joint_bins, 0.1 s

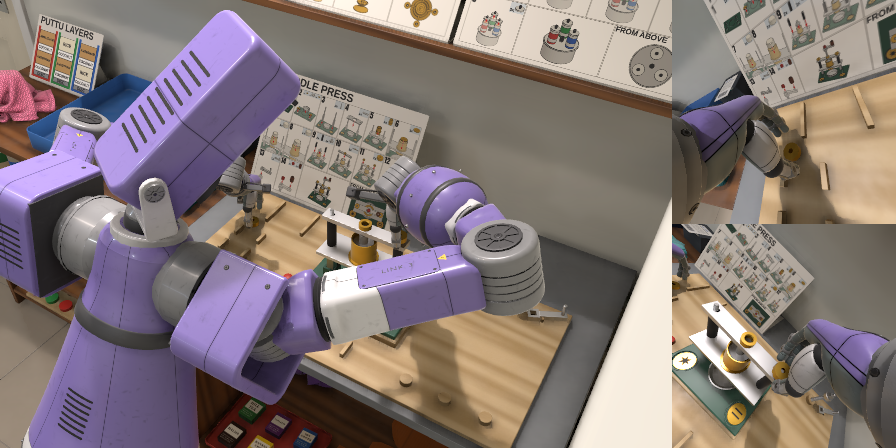R joints 140 57 -124 122 67 -51 58, 488 -178 230, -1 -1 -100, 96 27 -1, 31, tips 15 24 125, 24 70 125, 6 70 125, -10 40 65. L joints 98 47 -105 96 37 -64 95, 560 236 49, 0 0 -100, -91 -41 0, 54, tips 15 -12 125, 23 -81 126, 7 -81 126, -10 -41 66. Torso joints 472. Base. Camera -414 -585 1100, 65 39 -65, 52 -85 1

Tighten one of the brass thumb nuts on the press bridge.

125 131 130 119 160 137 72 82 128 128 128 128 128 128 128 128 128 128 128 128 128 128 128 128 128 128 128 143 128 128 128 128 128 128 128 128 128 128 128 128 128 128 128 128
